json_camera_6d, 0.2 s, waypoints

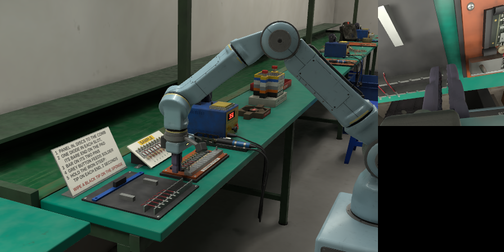R -37 122 1376, -1 96 29, 46 -25 85, 8. Base. Camera 546, 1 -96 -28
{"arm": {"position": [-0.037, 0.122, 1.376], "rotation": [-0.890, -0.143, 0.433, 0.456, -0.248, 0.855], "gripper": 0.008}, "base": [0.000, 0.000, 0.000]}

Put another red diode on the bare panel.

{"arm": {"position": [-0.051, 0.135, 1.331], "rotation": [-0.889, -0.144, 0.434, 0.457, -0.246, 0.855], "gripper": 0.009}, "base": [0.000, 0.000, 0.000]}
